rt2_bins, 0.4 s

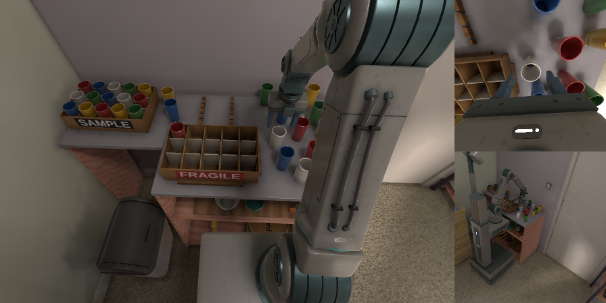R 511 -31 126, 1 0 -100, -4 -100 0, 67. Base. Head 0 54. Camera -4 150 685, 58 0 -81, 0 -100 0

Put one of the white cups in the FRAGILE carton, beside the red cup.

0 127 127 106 128 128 128 99 128 128 128 128 128
